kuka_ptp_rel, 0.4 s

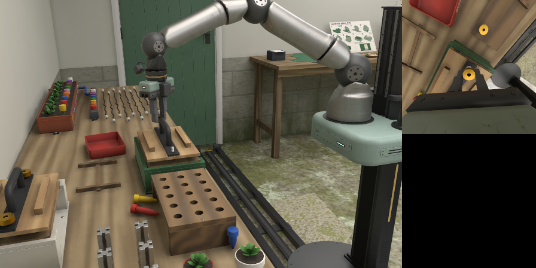R joints 27 53 40 68 -33 69 -115, 682 -75 138, 0 0 -100, -79 -61 0, 27. Torso joints 502. Camera 849 1090 486, -24 -91 -33, -96 26 -3

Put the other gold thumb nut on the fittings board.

PTP_REL {A1 5.44, A2 -1.15, A3 -1.59, A4 3.14, A5 1.25, A6 -2.49, A7 0.04}
GRIP(22.2)
